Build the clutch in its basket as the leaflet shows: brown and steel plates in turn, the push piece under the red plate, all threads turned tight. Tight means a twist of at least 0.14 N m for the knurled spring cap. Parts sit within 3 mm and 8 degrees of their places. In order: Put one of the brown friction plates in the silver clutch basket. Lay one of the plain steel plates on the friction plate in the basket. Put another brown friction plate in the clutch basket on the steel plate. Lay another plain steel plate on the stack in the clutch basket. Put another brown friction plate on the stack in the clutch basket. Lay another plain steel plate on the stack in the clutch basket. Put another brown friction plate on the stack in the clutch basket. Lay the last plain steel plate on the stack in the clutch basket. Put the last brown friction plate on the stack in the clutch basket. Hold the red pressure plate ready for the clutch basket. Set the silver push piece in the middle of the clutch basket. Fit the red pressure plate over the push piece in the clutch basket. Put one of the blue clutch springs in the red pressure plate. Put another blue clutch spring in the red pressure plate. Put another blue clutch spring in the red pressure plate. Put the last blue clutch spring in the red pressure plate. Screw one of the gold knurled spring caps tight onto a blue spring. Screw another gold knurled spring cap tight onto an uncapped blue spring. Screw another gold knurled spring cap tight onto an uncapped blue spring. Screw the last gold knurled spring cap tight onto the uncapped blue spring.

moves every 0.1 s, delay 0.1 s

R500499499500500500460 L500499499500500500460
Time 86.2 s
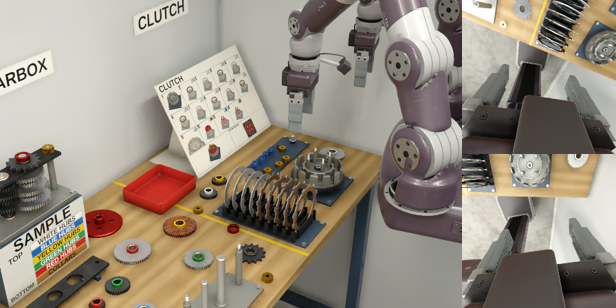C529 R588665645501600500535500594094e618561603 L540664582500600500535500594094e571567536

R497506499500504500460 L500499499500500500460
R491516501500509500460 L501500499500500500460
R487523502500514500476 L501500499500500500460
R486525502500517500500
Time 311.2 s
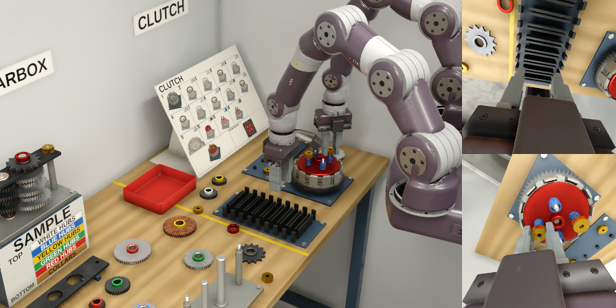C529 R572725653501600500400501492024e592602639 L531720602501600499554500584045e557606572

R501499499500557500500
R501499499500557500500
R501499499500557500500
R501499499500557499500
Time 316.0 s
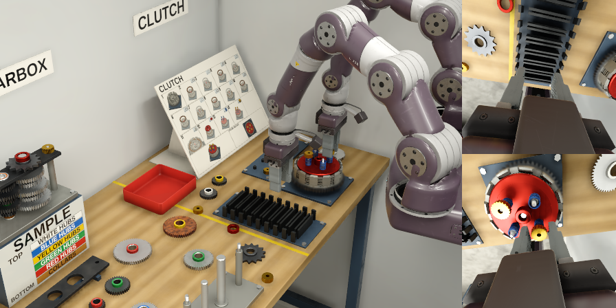C529 R572725653501600500542500591032e592603639 L531720602501600499554500584045e557606572

R501499499500443500500
R501499499500443500500
R501499499500443500500
R501499499500443500500
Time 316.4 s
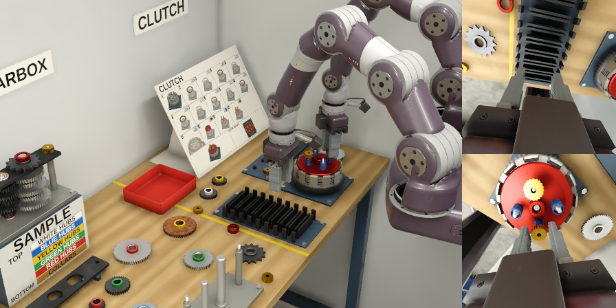C529 R572725653501600500461501592032e592603639 L531720602501600499554500584045e557606572

R501499499500443500500
R501499499500444500500
R501499499500443500500
R500499499500443500500
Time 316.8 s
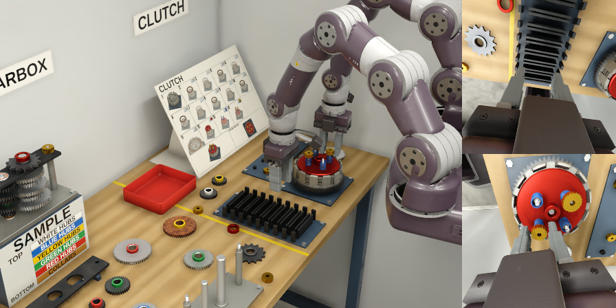C529 R572725653501600500406501533032e591602639 L531720602501600499554500584045e557606572

R500499499500443500500
R501499499500443501500
R501499499500450501500
R501499499500470500500
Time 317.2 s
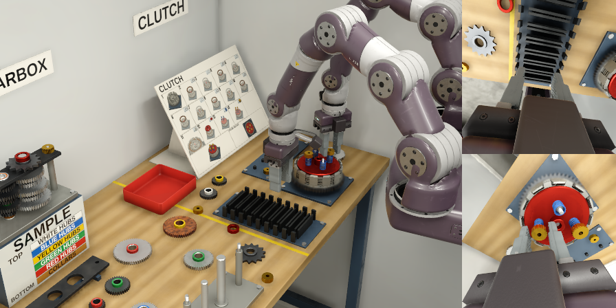C529 R572725653501600500412501453032e591602639 L531720602501600499554500584045e557606572

hold
R500499499
R500499499500501500469
hold
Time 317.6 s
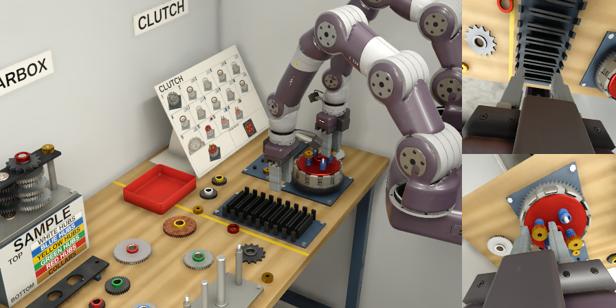C529 R572725653501600500427501432032e591602639 L531720602501600499554500584045e557606572

hold
hold
R501499499500507500500
R501499499500527500500
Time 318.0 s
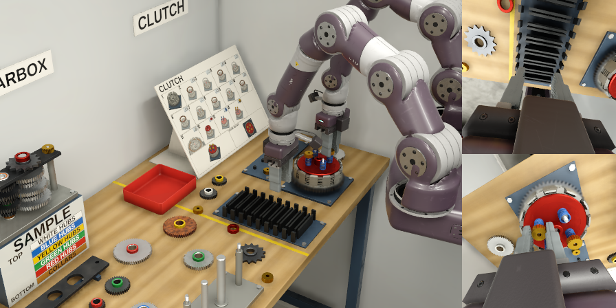C529 R572725653501600500427501432024e591602639 L531720602501600499554500584045e557606572

R501499499500546500500
R501499499500555500500
R501499499500557500500
R501499499501557500500
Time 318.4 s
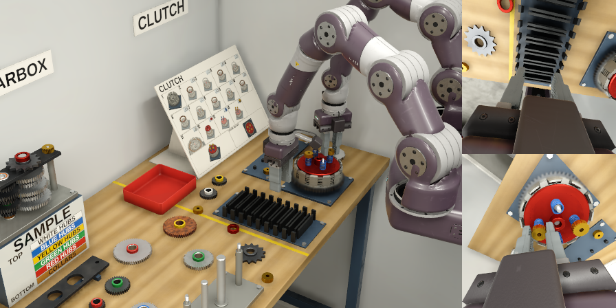C529 R572725653501600499402501482024e591602639 L531720602501600499554500584045e557606572

R501499499501558500500
R501499499500558500500
R501499499500557500500
R501499499500556500500
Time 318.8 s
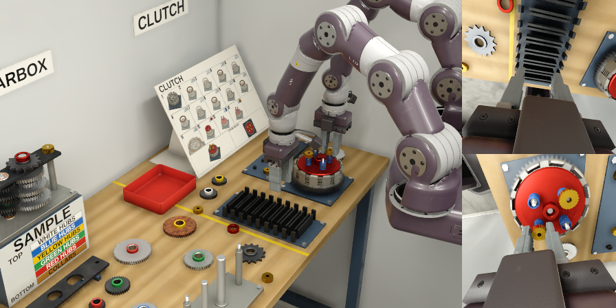C529 R572725653501600500420501560024e592602639 L531720602501600499554500584045e557606572

R501499499500557500500
R500499499500557500500
R500499499500557500500
R500499499500557500500
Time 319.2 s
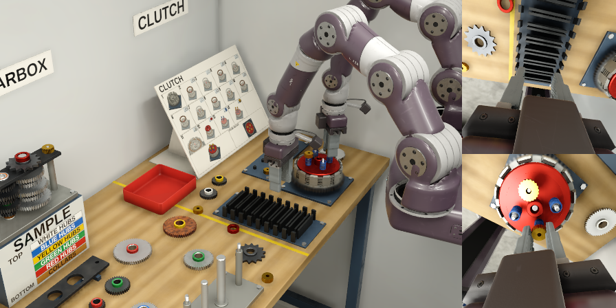C529 R572725653501600499490501600024e591602639 L531720602501600499554500584045e557606572

R500499499501557500500
R500499499501557500500
R501499499500557500500
R501499500500558500500
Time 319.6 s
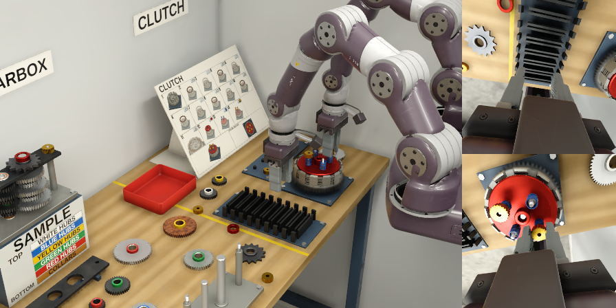C529 R572725653501600500566500575024e591602639 L531720602501600499554500584045e557606572

R501499500500558500500
R501499500500557500500
R501499500500557500500
R501499500500557500500
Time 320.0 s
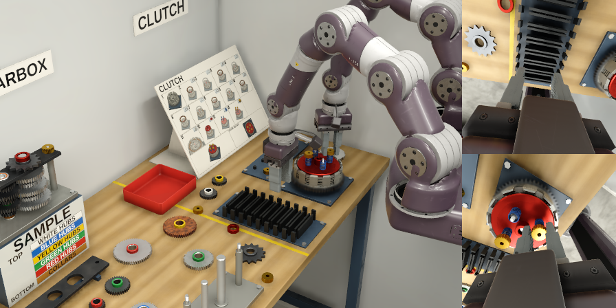C529 R572725653501600500600499502024e591603639 L531720602501600499554500584045e557606572

R501499500500557500500
R501499500500557500500
R501499500500557500500
R501499499500557499500
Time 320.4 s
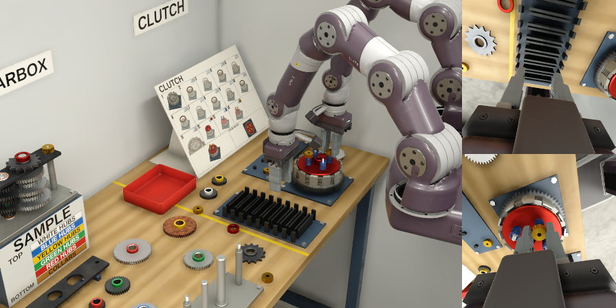C529 R572725653500600500569499427024e591602639 L531720602501600499554500584045e557606572

R501499499500557499500
R501499499500557500500
R501499499500550500500e503502498 Le500501501
R501499499500530500500
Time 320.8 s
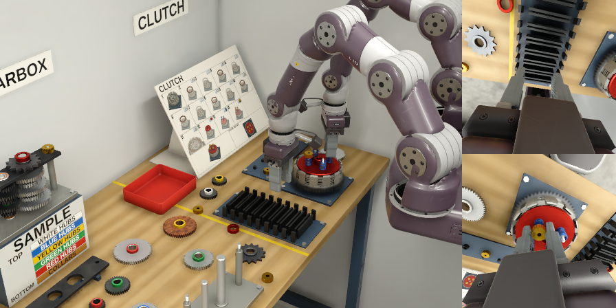C529 R572725653501600500493500400024e591602639 L531720602501600499554500584045e557606572

hold
hold
hold
R501499499500500500510
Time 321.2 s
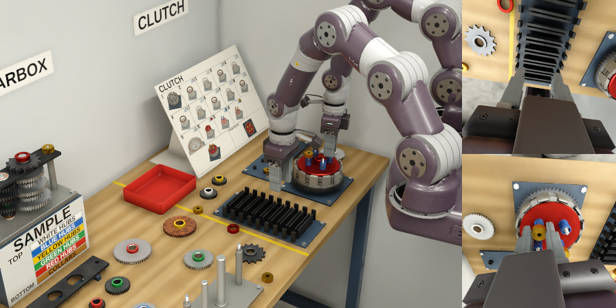C529 R572725653501600500467500405024e592603639 L531720602501600499554500584045e557606572

R501499499500500500508
hold
hold
R501499499500493500500
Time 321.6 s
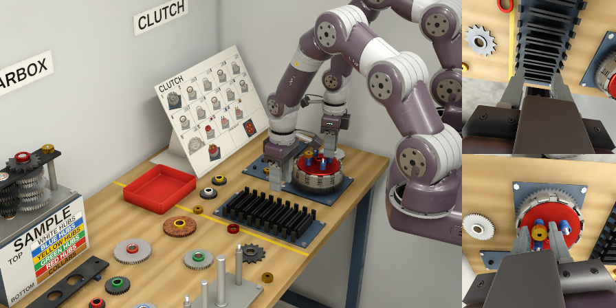C529 R572725653501600500467500405032e592603639 L531720602501600499554500584045e557606572

R501499499500473500500
R501499499500455500500
R500499499500446500500
R500499499500444500500
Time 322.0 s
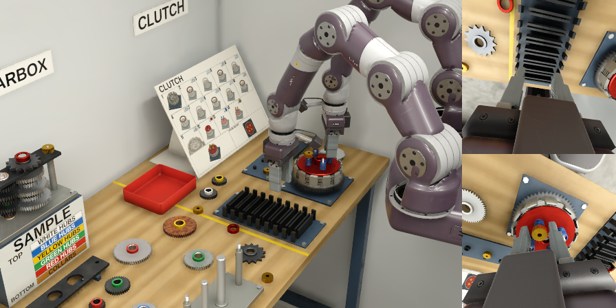C529 R572725653501600500512500401032e592603639 L531720602501600499554500584045e557606572

R501499499500445500500
R501499499500444500500
R501499499500445500500
R501500499500445500500
